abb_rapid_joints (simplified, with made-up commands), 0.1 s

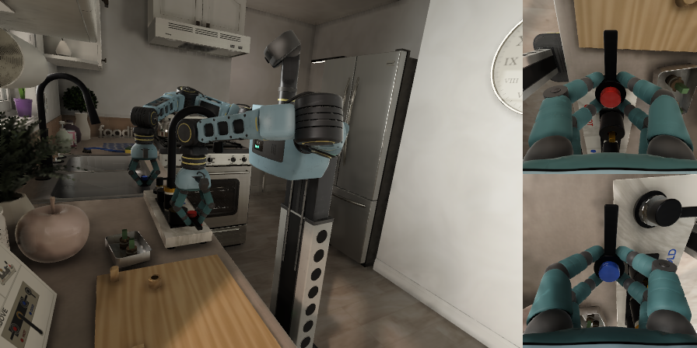R joints 112 46 -118 102 -78 76 57, 483 -208 110, 1 -1 -100, -99 10 -1, 13, tips 20 -15 130, 19 15 130, -19 14 130, -19 -15 130. L joints 108 44 -111 112 -81 78 62, 434 150 108, 0 1 -100, 100 -5 0, 14, tips 19 15 130, 19 -15 130, -19 -13 130, -19 15 130. Torso joints 753. Base. Camera 678 818 412, -54 -81 -24, -84 53 9
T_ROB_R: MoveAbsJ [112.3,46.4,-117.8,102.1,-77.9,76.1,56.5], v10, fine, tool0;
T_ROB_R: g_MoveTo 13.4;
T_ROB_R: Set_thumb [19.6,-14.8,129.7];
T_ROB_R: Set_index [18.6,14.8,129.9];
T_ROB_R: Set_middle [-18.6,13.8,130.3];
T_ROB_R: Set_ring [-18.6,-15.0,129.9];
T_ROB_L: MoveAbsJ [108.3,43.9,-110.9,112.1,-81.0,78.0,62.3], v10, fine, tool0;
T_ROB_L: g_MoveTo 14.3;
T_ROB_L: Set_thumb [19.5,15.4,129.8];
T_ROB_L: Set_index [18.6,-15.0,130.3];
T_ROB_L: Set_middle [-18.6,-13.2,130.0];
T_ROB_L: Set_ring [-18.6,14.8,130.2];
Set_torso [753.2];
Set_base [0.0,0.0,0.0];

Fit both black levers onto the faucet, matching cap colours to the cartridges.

T_ROB_R: MoveAbsJ [115.6,46.4,-115.6,109.7,-75.8,78.5,63.8], v400, fine, tool0;
T_ROB_R: g_MoveTo 0.0;
T_ROB_R: Set_thumb [18.4,-2.3,124.7];
T_ROB_R: Set_index [18.6,-6.2,119.7];
T_ROB_R: Set_middle [-18.6,-7.8,119.6];
T_ROB_R: Set_ring [-18.6,5.1,120.5];
T_ROB_L: MoveAbsJ [108.2,33.2,-106.7,107.1,-77.3,79.3,66.0], v500, fine, tool0;
T_ROB_L: g_MoveTo 0.0;
T_ROB_L: Set_thumb [18.6,2.6,124.5];
T_ROB_L: Set_index [18.6,6.6,119.9];
T_ROB_L: Set_middle [-18.6,7.0,119.9];
T_ROB_L: Set_ring [-18.6,-5.4,120.5];
Set_base [-0.1,0.0,0.0];
